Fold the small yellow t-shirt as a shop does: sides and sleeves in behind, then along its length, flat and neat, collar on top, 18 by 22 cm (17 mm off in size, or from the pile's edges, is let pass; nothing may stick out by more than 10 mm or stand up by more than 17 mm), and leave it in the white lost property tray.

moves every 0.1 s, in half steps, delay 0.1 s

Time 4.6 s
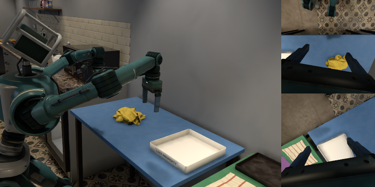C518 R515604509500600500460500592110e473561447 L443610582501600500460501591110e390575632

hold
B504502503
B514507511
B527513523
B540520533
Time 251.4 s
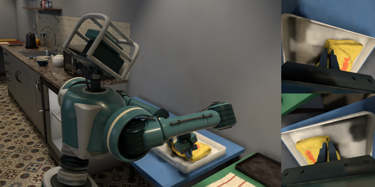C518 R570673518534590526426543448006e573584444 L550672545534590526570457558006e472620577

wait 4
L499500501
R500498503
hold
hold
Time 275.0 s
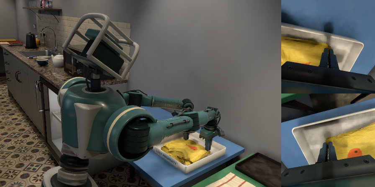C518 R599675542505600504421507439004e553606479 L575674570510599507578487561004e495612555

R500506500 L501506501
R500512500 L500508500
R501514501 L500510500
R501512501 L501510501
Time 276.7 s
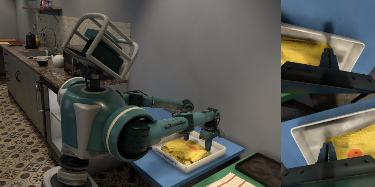C518 R599676542506600505421508439004e549609483 L575675570510599507578487561004e496612554

hold
hold
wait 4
R500510500e507500493 L501510501
R500504500e516492485 L501504501500500503500
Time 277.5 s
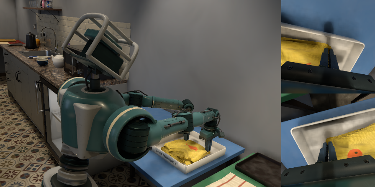C518 R599676542506600505421508439004e549609483 L575675570510599507578487561004e496612554

R500494497e531484478 L500494500
R500480497 L500482500
R499470496 L500470500
R497464497 L500464497
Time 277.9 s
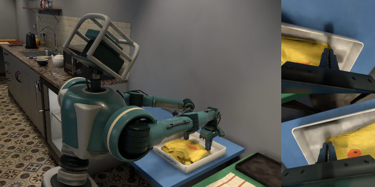C518 R599675542505600504421507439004e554606479 L575673570509599507578488561004e496611554

R494464494499500501500 L496466496
R492466491 L492468494
R487470487 L486470491
R483472480 L482472487
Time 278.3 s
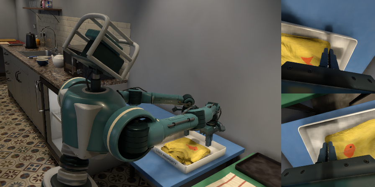C518 R598667541505600504421506439004e559600474 L574666569509599507578488561004e494609558

R479474476 L476476484
R476478473 L472478483
R476482473 L471482481
R478486474 L475488483
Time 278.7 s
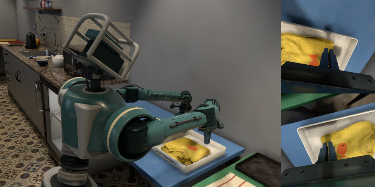C518 R594662536505600504421506439004e565594465 L570660566509599508578488561004e489608565

R482492481 L482494487
R489496489 L487496493
L493498496
hold
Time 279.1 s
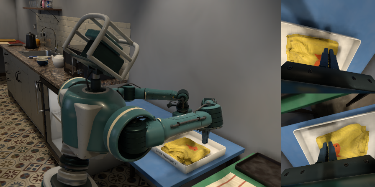C518 R591660532505600504421506439004e568591459 L565658563509599508578488561004e486608569

hold
hold
R499500496 L499502499500500500504
R496500493500500500504 L496500499499500501508
R490500484e507488487 L492500500
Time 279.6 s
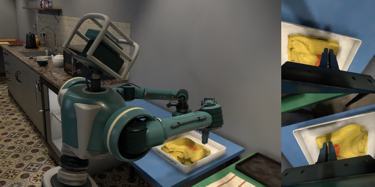C518 R590660532505600504421506439004e569591458 L565658563509599507578488561004e485608569

R486502477499500501505 L487500498500500503508
R483500469 L480502497499500504500
R479502464499500501505 L479502495497500503511
R476502462499500501500 L477502497497500503500
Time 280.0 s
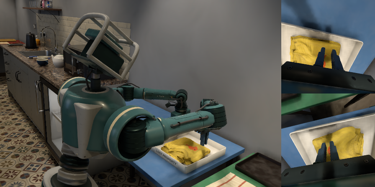C518 R588660528504600503421505439012e570589454 L562659563507600507579490561020e484608571

R476502462497500503507 L477504497496500504516
R479504462 L477506497496500504500
R479506462497500503506 L477506497496500507518
R482506467499500504500e506492472 L479506498496500507500
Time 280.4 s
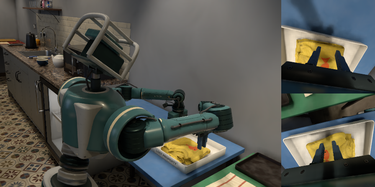C518 R583660520503600502421504439024e573587446 L558659562505600504579494561045e481609573

R486506472499500504506 L482508498494500506516
R492508477497500503500 L484510501496500504500
R496510484497500503500 L489514503497500506500
R502518490 L493522504
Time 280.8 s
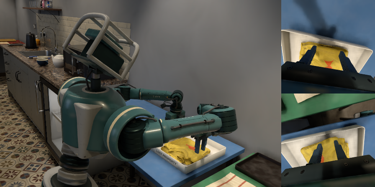C518 R580662513501600501421501439036e574586441 L554661562501600501579499561069e479610575

R504528493 L496532504
R504534496 L497536503
R503532497 L499538501
R501526499 L500534500
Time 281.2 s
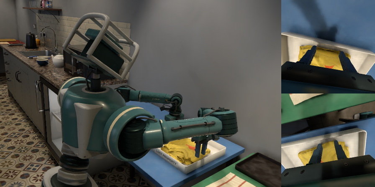C518 R581667512500600500421500439036e575589440 L553667563499600500579501561069e479613574

R500522500 L500530500
R500518500 L500524500
R500514500 L499520501
R500510500 L500514500
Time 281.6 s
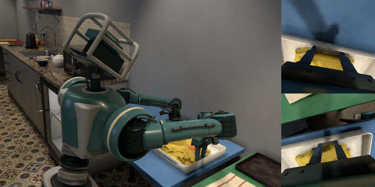C518 R581672512500600500421500439036e575592441 L553673563499600500579501561069e478616574

L500508500
hold
hold
R499502501 L500502500
R499504501
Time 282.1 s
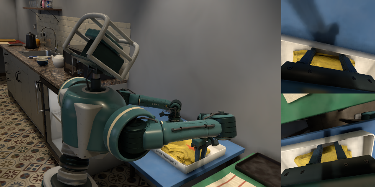C518 R581673512500600500421500439036e575592441 L553675563499600500579500561069e478617573

R499506501 L500502500
R500506500 L499502499
R499506501
R497508503 L501504499
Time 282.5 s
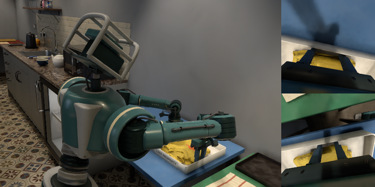C518 R581674512500600500421500439036e575593441 L553675563499600500579500561069e478617573

R496510504
R497510506 L503504497
R496510507 L503502497
R494510508e497500511 L503500494
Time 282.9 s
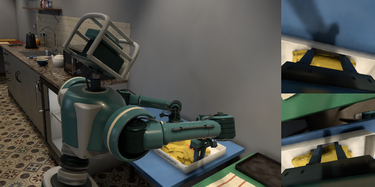C518 R580676513500600500421500439036e574594442 L553676562499600500579500561069e479617573

R494508508e497498511 L504498493
R493504510 L506498492
R491502508 L506500494
R493502507 L504500496
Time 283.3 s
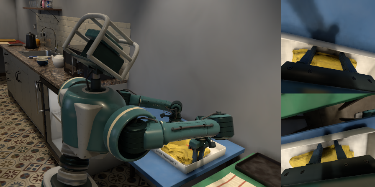C518 R579677514501600500421500439036e574594445 L554676561499600500579500561069e480617572

R496500507 L503500497
R497500506 L503498497
R496500504 L503500497
R497500503 L501500496
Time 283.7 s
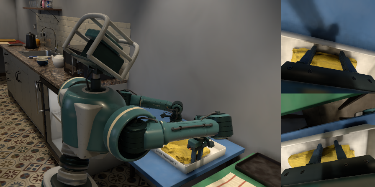C518 R578677516500600500421500439036e574594446 L554676560499600500579500561069e480617572

hold
hold
L500500500
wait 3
R501498499 L500498503
R504496496 L497494506
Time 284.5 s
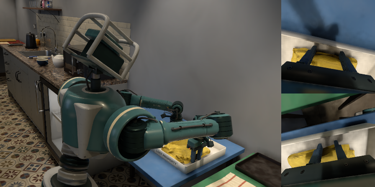C518 R577677516500600500421500439036e574594446 L555676560499600500579500561069e481617571

R506492492 L496490507
R506486492 L494486506
R504478493 L496480504
R506470494 L497472506
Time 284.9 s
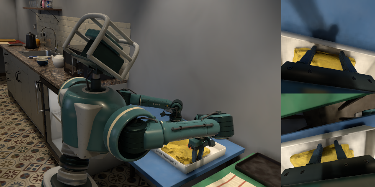C518 R578675515500600500421500439036e574593445 L554673561499600500579500561069e480616572

R506462494 L499462504
R503456494 L499456504500500500497
R501456496 L499456501500502500500
R500456497500498500495e499474493 L497456497500504500491
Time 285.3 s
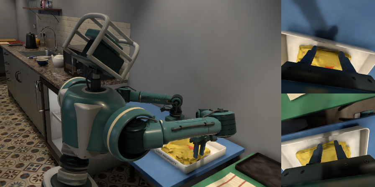C518 R579667514500600500421501439036e574590442 L553666562499600500579500561066e479613574

R493458496501494499500e499472490 L493458490501508499500
R487458493500492497495e499474487 L485460484503510497490
R480460488500492497500e499474482 L476462476501512496500
R475462486501490499496 L468464470501512499489
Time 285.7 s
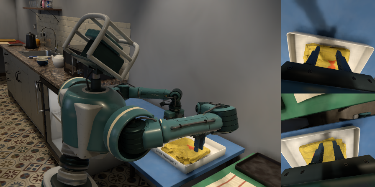C518 R578658512502600501424502435027e574585440 L551657559501600502583498556048e478609576

R469464483503490497500 L464464463501510499500
R468466481503490497496 L461464460501510499490
R468470481500492497500 L462470461501512499500
R469472483500492497496 L464474466501512499493
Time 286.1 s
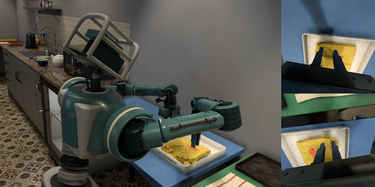C518 R571651509504600503428504430019e574580434 L543649552503600503587496550029e474607579

R471476481501490499500 L465476467500512500500
R471476481500488500497 L466476468500514500494
R471480481500488500500 L471478470500514500500
R472482480500490500500e497486486 L471482473500514500496e496484507
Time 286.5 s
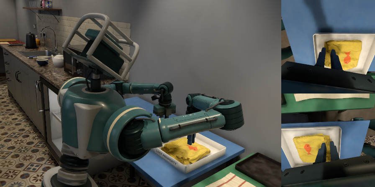C518 R565646505504600503434505425012e574577430 L536644545504600503591495541016e471606581

R473486481500490500500e496484487 L473486476500512503500e494482506
R476490484497492500497 L476488478500510503500e494480506
R482492487499494501500 L480492483500508500500e497482503
R486494489500494500500 L483494486500506500497
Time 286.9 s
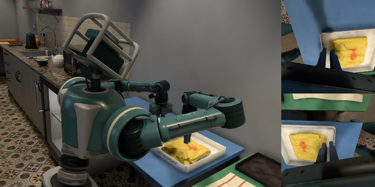C518 R560643501505600503439505421009e573574428 L531641540504600504594495533012e470602583

R489496491500496500500 L489496489500504500500
R492496494 L493496493500504500500
R496498499500498500500
hold
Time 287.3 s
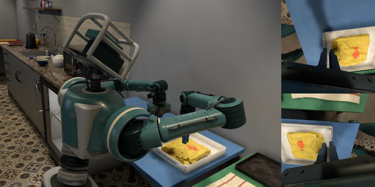C518 R558642500504600503441505420009e573574426 L529641538504600504595495530008e469601583

hold
R503500503500502500500 L503500503499498501505
R507500504499502501505 L506500506499498501507
R511502506499504501500 L513502510500496500500
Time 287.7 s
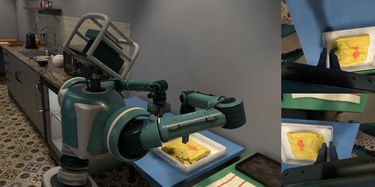C518 R558642500505600503440505420009e573574426 L529641538503600503595496531014e469601583

R514504509500504500500 L517504514500494500508
R518504510500506500500 L521504519499492501500
R522506514499508501505 L525506523499490501510
R525510514499510501500 L529510527499488501500
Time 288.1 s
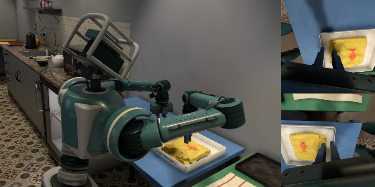C518 R561643502504600502438504422018e573574427 L533641542503600503594497535027e470601583

R529512516500512503506 L532512530500486500514
R531516517500512503500 L534516532500484500500
R532520519499512501505 L535520533499484501517
R532524519499514501500 L534524532499484501500
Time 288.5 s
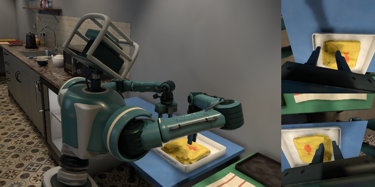C518 R567646505502600501431502427029e574577430 L539644548502600502589498545050e472602581

R531524517499514501507e500508520 L531526532499484501518
R529528516500514503500 L529528530499482501500
R529530516500514503504 L529530530499482501518
R531534515499512501500 L528532529500486500500
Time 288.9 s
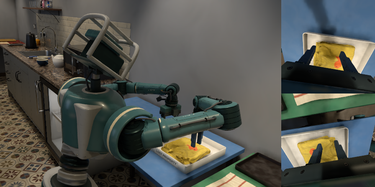C518 R574651509501600500424501435041e574579435 L546650554500600500583500556077e475604579

R530536513500510500500 L525534526500490500515
R527542513 L522540526500494500500
R525546512500502500505 L521544524500496500513
R523550509 L515548519
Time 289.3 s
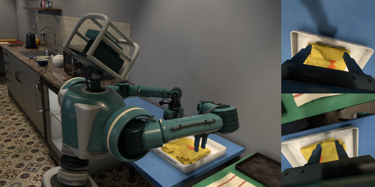C518 R580659512500600500421500439045e574584438 L551657560499600500579501561100e478606577

R517550506e500522514 L510548513
R507546504e500520511 L504546507
R501542501e500518508 L503542503
R500538500 L500540500
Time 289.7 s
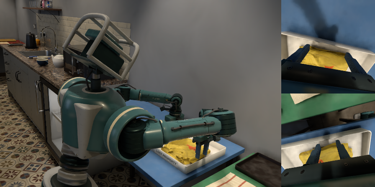C518 R582669513500600500421500439046e574590442 L553667562499600500579500561107e479610575

R501534499 L500534500
R500524500 L500526500
R500520500 L499522499
R500514500 L500516500
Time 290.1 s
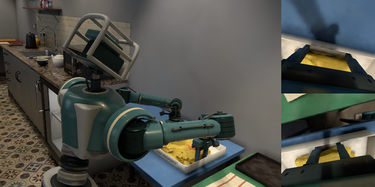C518 R582675513500600500421500439046e574593443 L553674562500600500579500561107e479614574

R500510500 L500512500
R499506501
hold
R500500500
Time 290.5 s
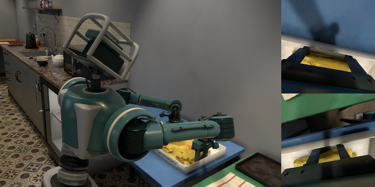C518 R582677513500600500421500439046e574595443 L553676562500600500579500561107e479615574

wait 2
R499500501501500501500 L500500500
R499500501503500503500
R497500503504500504500 L501500499
R499500504506500503500 L503502497
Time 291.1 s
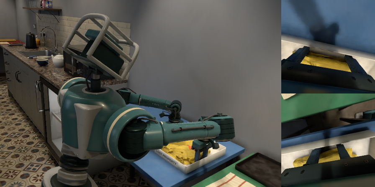C518 R582677513499600501421500439046e574595443 L553676562500600500579500561107e479615574

R497500506507500504500 L504502496
R496500507508500506500 L503502494
R494498506511500509500 L503500494
R493498507511500509500 L503500494
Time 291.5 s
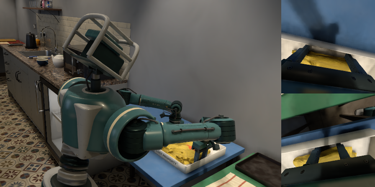C518 R581677514495600506421500439046e575596441 L554676561500600500579500561107e480615573

R494496508513500510500 L504500496
R494496508513500510500 L504500496
R494494508513500510500 L504500496
R493494510511500509500 L504500496
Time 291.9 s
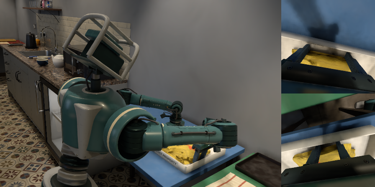C518 R580677516488598515421500439046e576598438 L555676560500600500579500561107e480615572

R493494510511500509500e502502490 L503500497
R493494510511500509500 L501500496
R493494510511500509500 L501500496
R493498510510500507500
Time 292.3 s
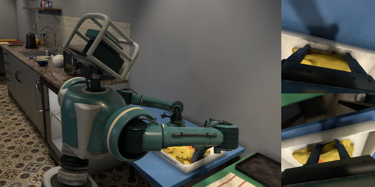C518 R579675518482596523421500439046e576599435 L555676560500600500579500561107e481615572

R494498508508500506500 L501500499
R494498506507500504500 L501500499
R496498504504500504500
R497500503504500504500 L501500499
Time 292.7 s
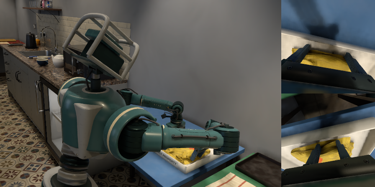C518 R577675519478593528421500439046e576601433 L555676559500600500579500561107e481615571

hold
R500500500
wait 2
R501500499
R503498497499500499500
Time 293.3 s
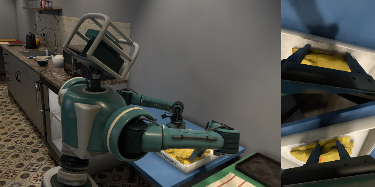C518 R577675520477593530421500439046e576602433 L556676559500600500579500561107e481615571

R507494490497500497500
R510492487496500496500
R510490487493500496500
R506486492492500494500
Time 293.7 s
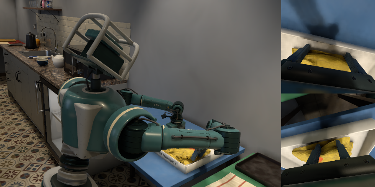C518 R578674518479594528421500439046e576600432 L556676559500600500579500561107e481615571

R504482493490500493500
R504478493490500493500
R506476494490500493500
R504476499489500491505
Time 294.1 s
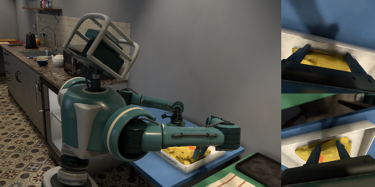C518 R580670516483596522421500439046e576597433 L555676559500600500579500561107e481615571

R501474504489500491500
R500472508487500490503e494468528
R500474511489500491500
R501478516489500491500
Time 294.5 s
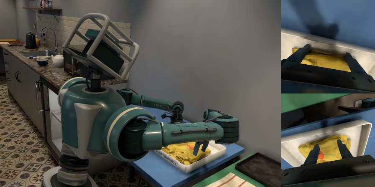C518 R580665517489598514421500439054e575592437 L556676559500600500579500561107e481615571

R500486517489500491500
R498494516489500491504
R497498514490500493500
R497500514492500494500
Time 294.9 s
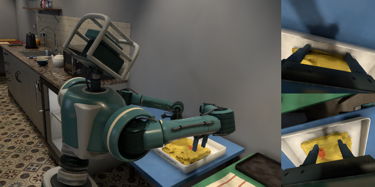C518 R580662520495600506421500439058e574588444 L556676559500600500579500561107e481615571

R496500513493500496500
R494500511494500494500
R497500508496500496500
hold
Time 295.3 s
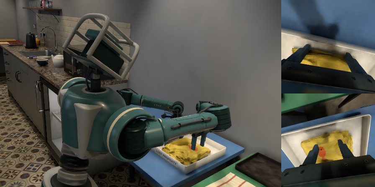C518 R579661523499600501421500439058e572588450 L556676559500600500579500561107e481615571

R499502501
hold
hold
hold
